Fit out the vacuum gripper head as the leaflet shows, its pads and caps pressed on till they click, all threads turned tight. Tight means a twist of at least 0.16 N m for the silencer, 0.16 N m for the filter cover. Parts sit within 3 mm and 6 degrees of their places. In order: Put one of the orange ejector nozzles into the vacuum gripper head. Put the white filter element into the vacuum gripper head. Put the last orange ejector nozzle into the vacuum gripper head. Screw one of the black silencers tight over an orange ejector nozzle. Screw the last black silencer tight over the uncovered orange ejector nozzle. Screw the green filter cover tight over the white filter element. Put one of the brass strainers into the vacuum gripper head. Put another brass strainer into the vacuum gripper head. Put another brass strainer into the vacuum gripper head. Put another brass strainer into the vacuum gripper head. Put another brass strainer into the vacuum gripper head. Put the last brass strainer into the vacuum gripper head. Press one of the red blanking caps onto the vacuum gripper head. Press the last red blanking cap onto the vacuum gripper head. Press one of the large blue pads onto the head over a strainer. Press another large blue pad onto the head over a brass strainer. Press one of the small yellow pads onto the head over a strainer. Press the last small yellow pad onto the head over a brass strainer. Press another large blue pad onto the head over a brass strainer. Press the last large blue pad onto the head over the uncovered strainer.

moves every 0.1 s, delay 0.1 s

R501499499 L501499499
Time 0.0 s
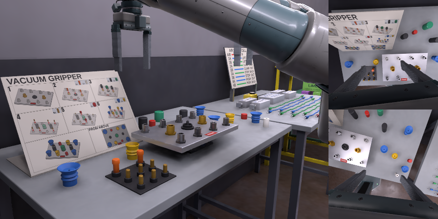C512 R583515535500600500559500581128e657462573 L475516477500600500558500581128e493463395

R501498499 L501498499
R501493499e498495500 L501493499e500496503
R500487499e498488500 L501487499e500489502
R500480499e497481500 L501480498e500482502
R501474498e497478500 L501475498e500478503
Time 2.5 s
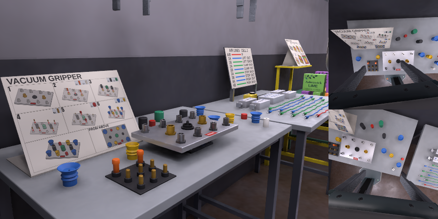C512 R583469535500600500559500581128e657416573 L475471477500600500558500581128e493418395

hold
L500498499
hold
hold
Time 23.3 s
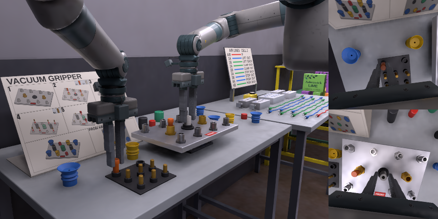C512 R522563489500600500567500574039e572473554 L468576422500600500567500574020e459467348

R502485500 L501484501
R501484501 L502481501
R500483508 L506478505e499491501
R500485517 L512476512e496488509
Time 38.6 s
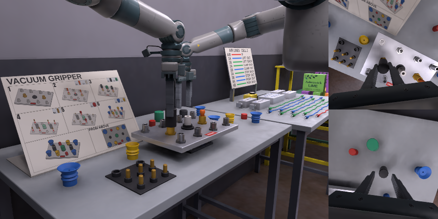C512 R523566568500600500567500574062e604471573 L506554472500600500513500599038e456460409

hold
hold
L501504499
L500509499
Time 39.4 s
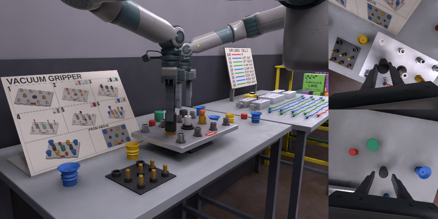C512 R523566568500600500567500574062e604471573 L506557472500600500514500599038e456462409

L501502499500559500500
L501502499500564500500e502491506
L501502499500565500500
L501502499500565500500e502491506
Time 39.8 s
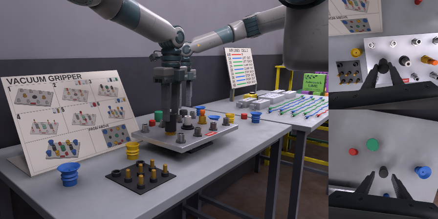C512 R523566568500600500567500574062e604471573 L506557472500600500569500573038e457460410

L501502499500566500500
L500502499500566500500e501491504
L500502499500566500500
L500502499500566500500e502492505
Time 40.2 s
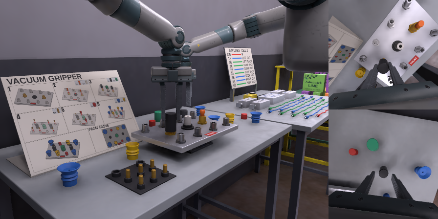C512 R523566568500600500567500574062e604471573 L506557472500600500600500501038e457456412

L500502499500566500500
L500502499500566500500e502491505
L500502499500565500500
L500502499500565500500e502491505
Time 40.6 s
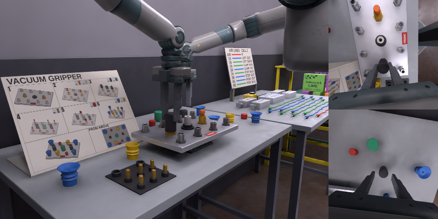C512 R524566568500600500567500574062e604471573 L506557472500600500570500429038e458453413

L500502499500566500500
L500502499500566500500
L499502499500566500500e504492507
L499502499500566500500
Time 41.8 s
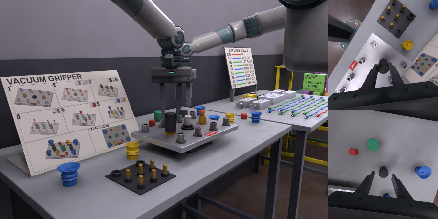C512 R523566568500600500567500574062e604471573 L506558472500600500400500505038e461443418

hold
hold
hold
L500502500500500500515
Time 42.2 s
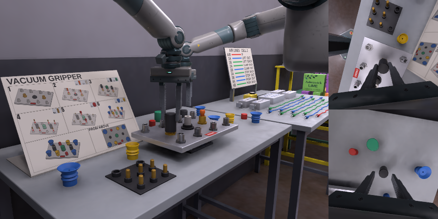C512 R524566568500600500567500574062e604471573 L506558472500600500403500524038e461442419

hold
hold
hold
L501499498500497500500e498505498
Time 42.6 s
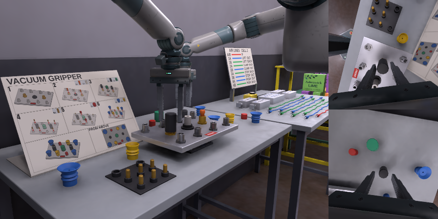C512 R523566568500600500567500574062e604471573 L506558472500600500403500524053e461442419

L501499499500479500500e494518492
L501500499500458500500
L500500499500443501500
L500499499500438501500
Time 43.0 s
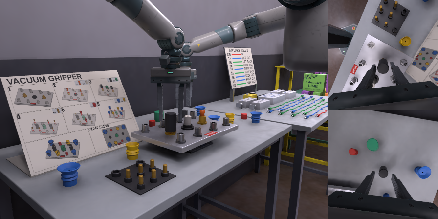C512 R524566568500600500567500574062e604471573 L506558472501600500400501502053e460446417

L501499499500437500500
L501499499500437500500
L501500499500437500500
L501500499500437501500e498508498
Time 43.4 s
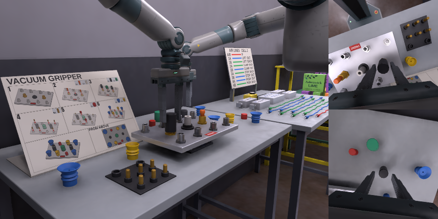C512 R523566568500600500567500574062e604471573 L506558472500600500427500431053e458451414

L500499499500437501500
L500499499500437500500
L501500499500437500500
L501500499500437500500e498510496
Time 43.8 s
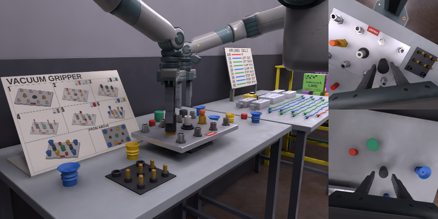C512 R523566568500600500567500574062e604471573 L506558472500600500487500401053e458454413

L501500499500437500500
L501499499500437500500
L501499499500437500500
L501499499500437501500e499509498
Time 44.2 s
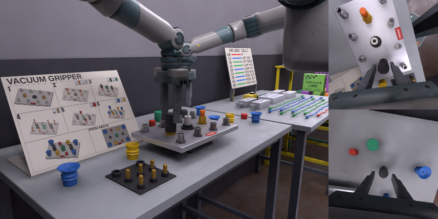C512 R523566568500600500567500574062e604471573 L506558472501600500560500420053e457458411

L501500499500437500500
L501499500500437500500
L501499499500437500500e499509497
L501499499500437500500
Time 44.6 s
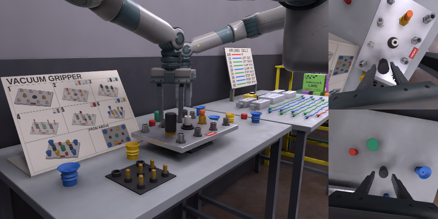C512 R523566568500600500567500574062e604471573 L506558472500600500600500496053e456461410

L500499499500437500500
L501499499500437500500
L501500499500436500500e499511496
L501500499500440500500
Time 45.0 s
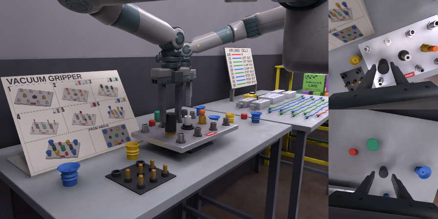C512 R523566568500600500567500574062e604471573 L506558472500600500574500567053e456465408

L500499500500456500500
L501500499500475500500
L501499499500490500500
L501499499
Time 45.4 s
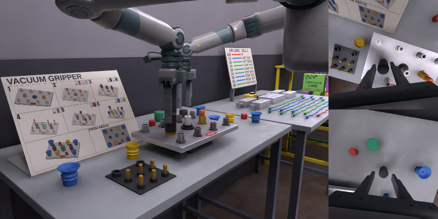C512 R523566568500600500567500574062e604471573 L506558472500600500525500597053e456468407

hold
L500499499500500500460
L501499499500500500460
L501499499500500500460
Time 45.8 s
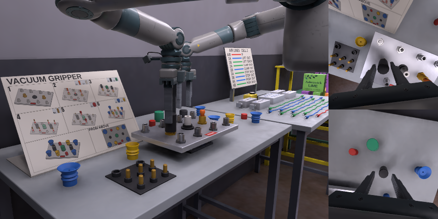C512 R523566568500600500567500574062e604471573 L506558472500600500522500597052e456468407

L501499499500500500490
L501499499500500500490
L501499499500500500490
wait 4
L501499499500522500500
L501499499500544500500e500492503
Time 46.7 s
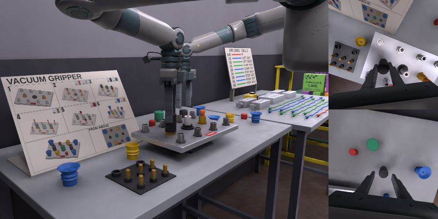C512 R523566568500600500567500574062e604471573 L506558472500600500524500597038e456468407

L501500499500559500500
L501500499500562500500e501488506
L501500499500563500500
L501500499500563500500
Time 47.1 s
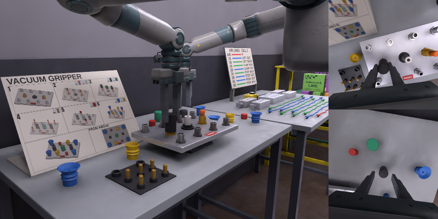C512 R523566568500600500567500574062e604471573 L506558472500600500580500559038e456465409

L501500499500564500500e500491504
L500500499500564500500
L500500499500564500500
L500500499500563500500e501489504
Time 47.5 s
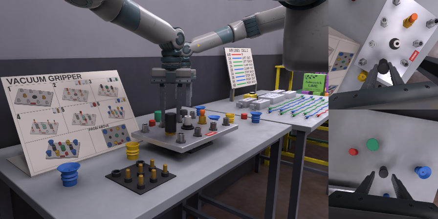C512 R523566568500600500567500574062e604471573 L506558472500600500600500495038e457461410

L500500499500563500500
L500500499500563500500
L500500499500564500500e502491505
L500500499500564500500
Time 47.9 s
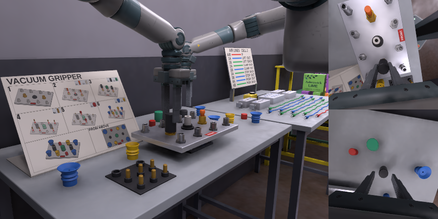C512 R524566568500600500567500574062e604471573 L506559472500600500567500426038e457458412

L500500499500564500500
L500500499500563500500e502490505
L500500499500563500500
L500500499500564500500
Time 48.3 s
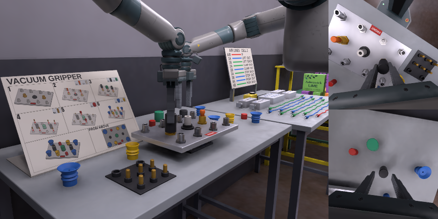C512 R523566568500600500567500574062e604471573 L506559472500600500485500401038e458454413

L500500499500564500500
L500500500500564500500
L500500500500563500500e503491506
L500500500500563500500
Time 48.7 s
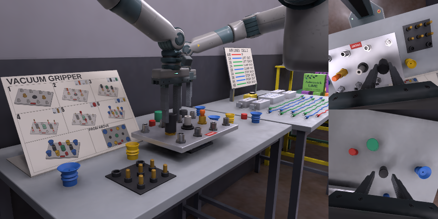C512 R523566568500600500567500574062e604471573 L506559472500600500419500441038e458451414

L500500500500564500500
L500500500500560500500e503491506
L500499500500542500500
hold
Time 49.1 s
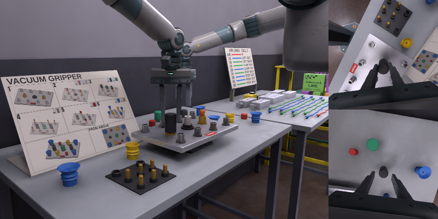C512 R523566568500600500567500574062e604471573 L506559472500600500401500512038e459447416

hold
hold
hold
L500499500500500500515
hold
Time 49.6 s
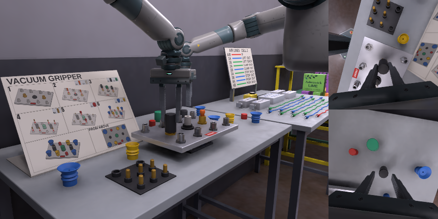C512 R523566568500600500567500574062e604471573 L506559472500600500403500523038e460446417

hold
hold
L501499499500496501500
L501499499500478501500
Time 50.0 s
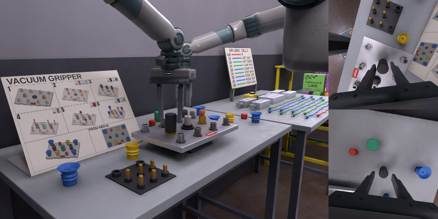C512 R523566568500600500567500574062e604471573 L506559472501600500403501523053e460446417

L501500499500458500500
L501500499500444500500
L501500499500438500500e498511497
L500499499500437500500
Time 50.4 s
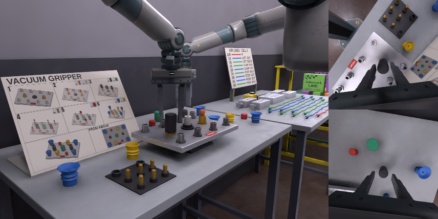C512 R524566568500600500567500574062e604471573 L506559472500600500402500482053e459448416

L501499499500437500500
L501499499500437500500e497509495
L501500499500437500500
L501499500500436501500
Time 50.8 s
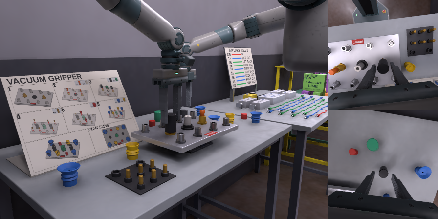C512 R523566568500600500567500574062e604471573 L506559472501600500443500418053e458452414

L501500499500436501500e498510497
L501499499500437501500
L500499499500437500500
L500499499500437500500e499510497
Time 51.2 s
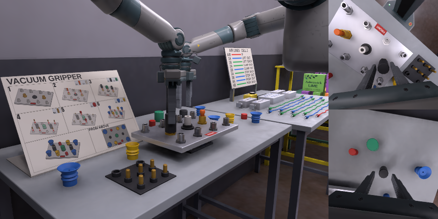C512 R523566568500600500567500574062e604471573 L506559472500600500518500402053e457455413

L501500499500437500500
L501499499500437500500
L501499499500437500500
L501499499500437500500e499510497
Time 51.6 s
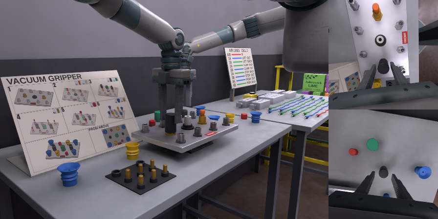C512 R523566568500600500567500574062e604471573 L506559472500600500582500443053e457459411

L501500499500437500500
L501499499500437500500
L501500499500436500500e499512496
L500499499500436500500
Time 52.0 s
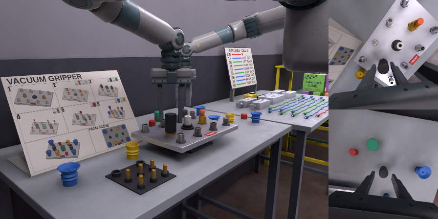C512 R523566568500600500567500574062e604471573 L506559472500600500599500517053e456463409

L501500499500437500500
L501499499500437500500e500511497
L501499499500440500500
L500499499500456500500
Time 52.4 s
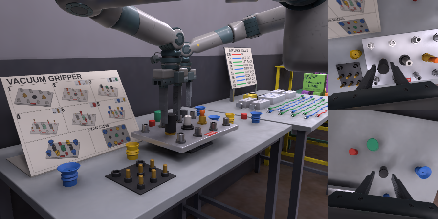C512 R523566568500600500567500574062e604471573 L506559472500600500558500582053e456467408

L500500499500475500500
L501499500500490500500
hold
hold
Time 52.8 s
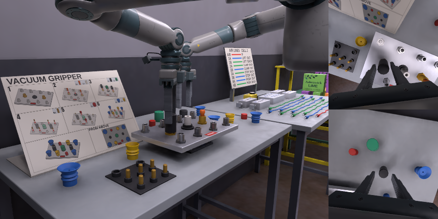C512 R523566568500600500567500574062e604471573 L506559472500600500521500598053e456469407

L501500499500500501460
L501500499500500501460
L501499499500500500460
L501499499500500500490
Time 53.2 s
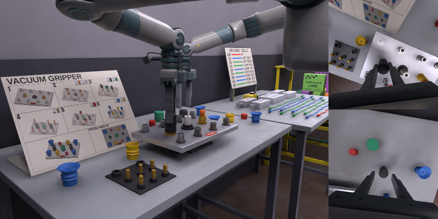C512 R523566568500600500567500574062e604471573 L506559472500600500520500598038e456469407

L501499499500500500490
L501499499500500500490
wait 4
L501499499500522500500e500493503
L501499499500544500500
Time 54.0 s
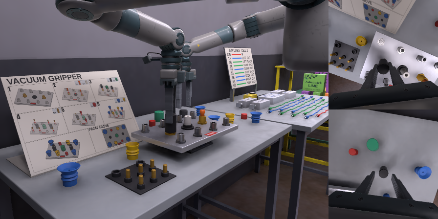C512 R523566568500600500567500574062e604471573 L506559472500600500520500598038e456469407

L501499499500559500500
L501499499500563500500
L501499499500564500500e501489505
L501499499500564500500
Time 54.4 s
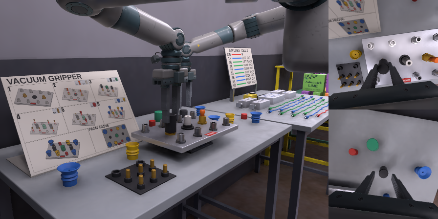C512 R523566568500600500567500574062e604471573 L506559472500600500573500569038e456466408

L500499499500564500500
Re498502499 L500499499500564500500e501489504
L500499499500564500500
L500499499500564500500
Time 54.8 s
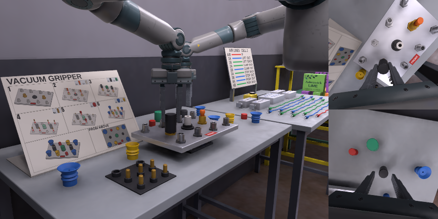C512 R524566568500600500567500574062e604471573 L506559472500600500600500496038e457462410

L500499499500564500500e502491505
L500499499500564500500
L500499499500564500500e502490505
L500499499500564500500
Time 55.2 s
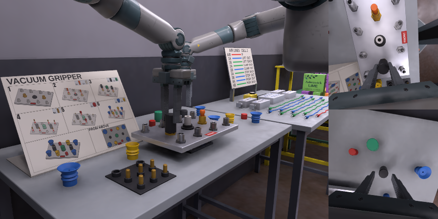C512 R524566568500600500567500574062e604471573 L506559472500600500575500433038e457458411

L500499499500564500500e502489505
L500499499500564500500
L500499499500564500500
L500499499500564500500e503490506
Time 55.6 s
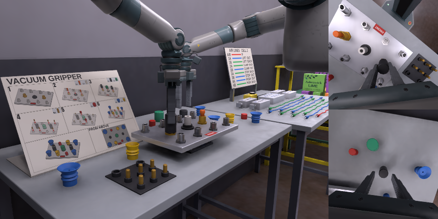C512 R523566568500600500567500574062e604471573 L506559472500600501495501400038e458454413

L500499499500564500500
L500499499500563500500
L500499500500563500500e503491506
L500499500500564500500
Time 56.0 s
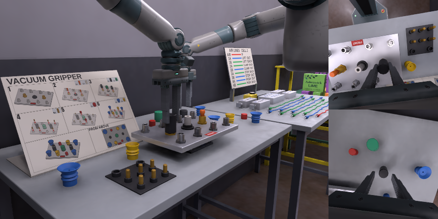C512 R523566568500600500567500574062e604471573 L506559472500600500426501433038e458451414

L500499500500564501500
L500499500500561501500e504491508
L500499500500542500500
L500499500500521500500
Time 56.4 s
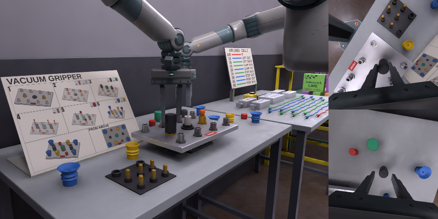C512 R523566568500600500567500574062e604471573 L506559472500600500400500495038e459448416

hold
hold
hold
L500499500500500501515
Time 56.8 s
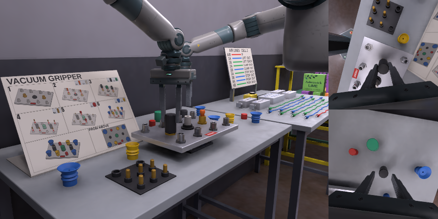C512 R523566568500600500567500574062e604471573 L506559472501600500403501523038e460446417

hold
hold
hold
L501499498500496500500
